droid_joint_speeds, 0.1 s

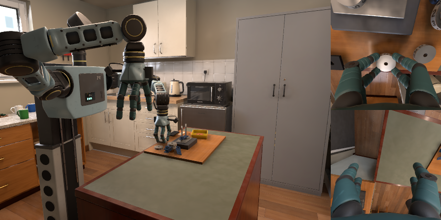R joints 128 59 -113 90 -71 101 119, 482 -338 1144, 0 0 -100, 0 100 0, 112, tips 19 -66 131, 19 66 131, -19 66 131, -19 -66 131. L joints 84 51 -101 116 -101 78 -33, 409 171 892, 0 0 -100, -17 -99 0, 25, tips 19 20 131, 19 -20 131, -19 -20 131, -19 20 130. Torso joints 721. Base. Camera 730 -905 1253, -27 95 -18, 96 27 -1

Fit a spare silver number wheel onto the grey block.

[0.00, 0.00, 0.00, 0.00, 0.00, 0.00, 0.00, 0.00, 0.000, 0.000, 0.000, 0.000, 0.000, 0.000, 0.000, 0.000, 0.000, 0.000, 0.000, 0.000, 0.35, 0.03, 0.27, -0.03, 0.44, 0.38, 0.50, 0.91, 0.000, 0.000, 0.000, 0.000, 0.000, 0.000, 0.000, 0.000, 0.000, 0.000, 0.000, 0.000, 0.001, 0.000, 0.000, 0.00]
